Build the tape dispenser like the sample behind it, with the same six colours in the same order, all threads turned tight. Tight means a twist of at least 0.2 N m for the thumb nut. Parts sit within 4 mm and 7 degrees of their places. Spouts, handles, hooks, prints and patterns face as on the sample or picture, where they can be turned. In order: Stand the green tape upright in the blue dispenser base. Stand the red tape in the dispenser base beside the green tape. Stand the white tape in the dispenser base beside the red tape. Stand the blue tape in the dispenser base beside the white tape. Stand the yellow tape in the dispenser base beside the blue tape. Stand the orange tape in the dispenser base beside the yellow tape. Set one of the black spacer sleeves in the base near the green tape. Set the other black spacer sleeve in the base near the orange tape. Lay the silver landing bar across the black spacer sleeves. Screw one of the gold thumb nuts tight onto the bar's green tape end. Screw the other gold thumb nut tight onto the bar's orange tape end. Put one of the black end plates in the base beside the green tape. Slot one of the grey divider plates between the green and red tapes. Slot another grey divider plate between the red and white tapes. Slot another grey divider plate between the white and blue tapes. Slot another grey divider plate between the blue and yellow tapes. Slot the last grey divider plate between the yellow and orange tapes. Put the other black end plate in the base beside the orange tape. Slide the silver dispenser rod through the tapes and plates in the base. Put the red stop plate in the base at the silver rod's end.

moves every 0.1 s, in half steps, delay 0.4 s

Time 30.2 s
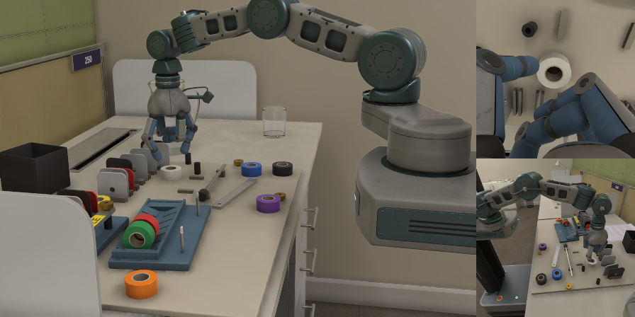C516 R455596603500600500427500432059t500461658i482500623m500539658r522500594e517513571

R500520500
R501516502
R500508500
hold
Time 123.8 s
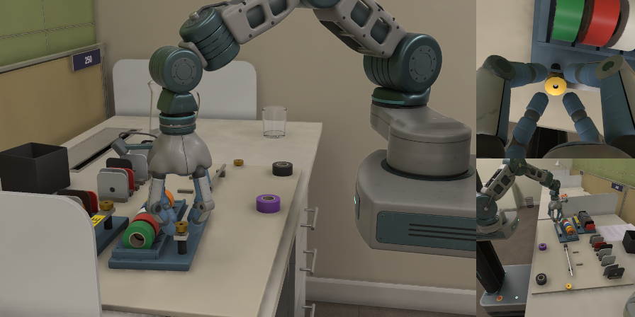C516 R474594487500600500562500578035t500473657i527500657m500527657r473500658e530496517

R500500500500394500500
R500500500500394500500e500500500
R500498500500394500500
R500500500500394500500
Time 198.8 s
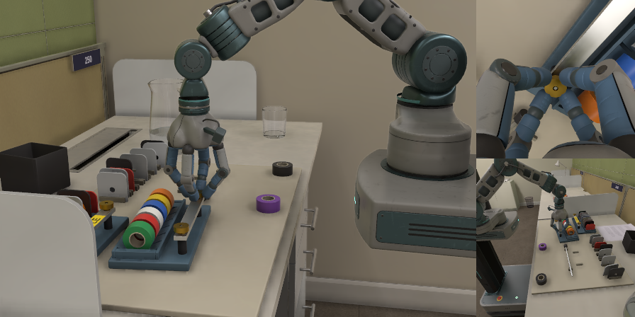C516 R477596530500600500405500532020t500480656i519500656m500519657r481500657e539494536

R500498500500606500500e506504499
R500496500500592500500
R500498500500566500500
R500498500500538500500
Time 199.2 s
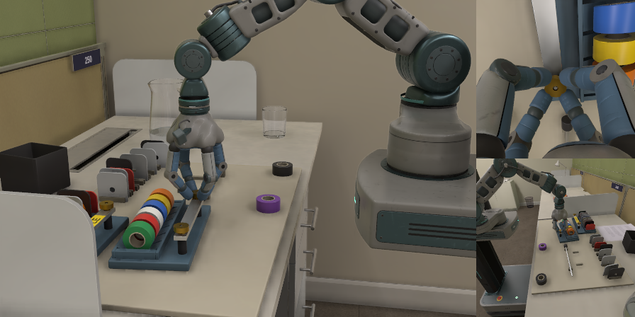C516 R477596530500600500462500593020t500480656i519500656m500519657r480500657e539495536

R500496500500518500500
R500500500500500500500t500511495r520500489
hold
hold
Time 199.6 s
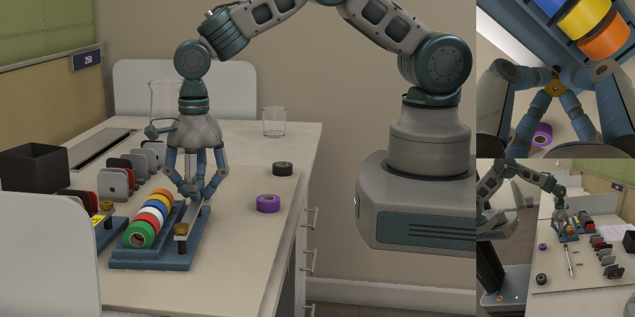C516 R477596530500600500515500599021t500480656i520500656m500520657r480500657e539495536

hold
hold
Rt500510495i483500491m500482490r519500490
Rt500505498i492500496m500492496r509500496
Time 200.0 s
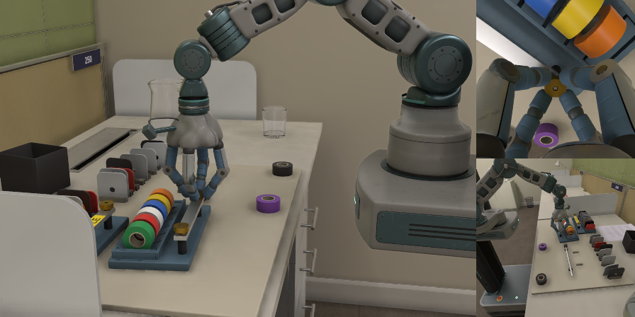C516 R477596530500600500519500598021t500480656i520500657m500520657r480500657e539495536

Rt500499500i501500500m500501500r499500500
Rt500497500i503500500m500502500r497500500
Rt500496500i504500500m500504500r496500500
Rt500497500
Ri503500500m500504500r497500500
Rt500498500i503500500m500503500r497500500
hold
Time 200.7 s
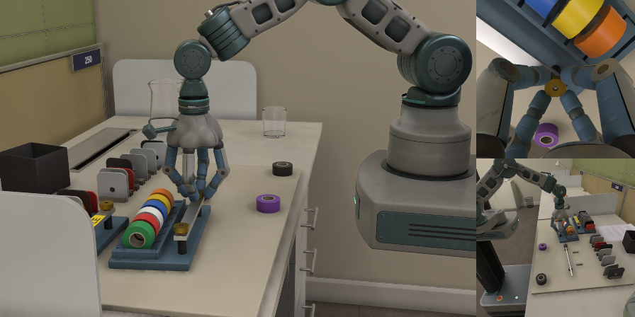C516 R477596530500600500519500598025t500478657i522500657m500522657r478500657e539495536

Rt500498501
Rm500501500
hold
hold
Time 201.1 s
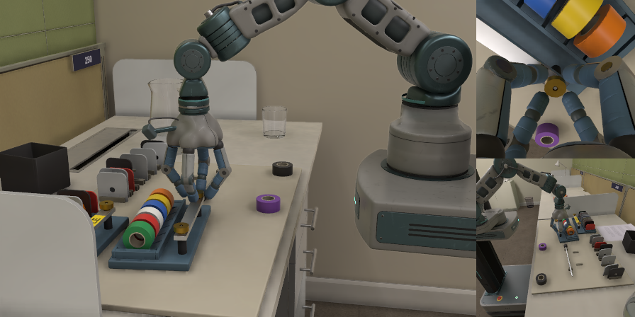C516 R477596530500600500520500598033t500474657i526500657m500526657r474500657e539495536

R500476500i501500501
R500452500
R500440500
R500444500
R500464500
hold
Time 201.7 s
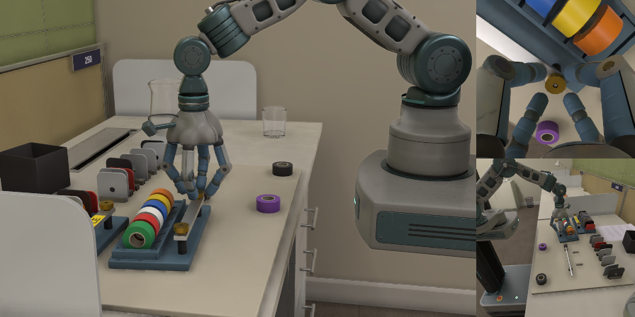C516 R477591530500600500520500598036t500473658i528500658m500527657r473500657e541493536

hold
hold
Rt500485500m500510500r507500501
Rt500483500r514500495
